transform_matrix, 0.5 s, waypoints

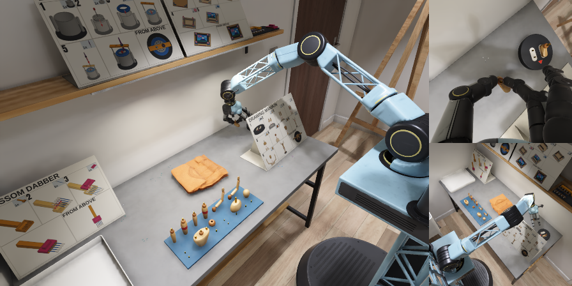R 936 5 109, 20 -36 -91, -64 -75 16, 9, tips 0 -17 175, 30 95 177, 0 15 177, -30 102 174. Base. Camera -63 919 880, 66 -49 -57, -63 -78 -6
matrix: 0.741 -0.641 0.201 0.936 -0.553 -0.752 -0.360 0.005 0.381 0.156 -0.911 0.109; gripper: 0.009; thumb: 0.000 -0.017 0.175; index: 0.030 0.095 0.177; middle: 0.000 0.015 0.177; ring: -0.030 0.102 0.174
base: 0.000 0.000 0.000

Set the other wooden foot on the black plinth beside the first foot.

matrix: 0.554 -0.828 0.093 0.929 -0.736 -0.539 -0.410 -0.082 0.389 0.158 -0.907 0.085; gripper: 0.000; thumb: 0.000 -0.004 0.170; index: 0.030 0.094 0.177; middle: 0.000 -0.005 0.167; ring: -0.030 0.108 0.170
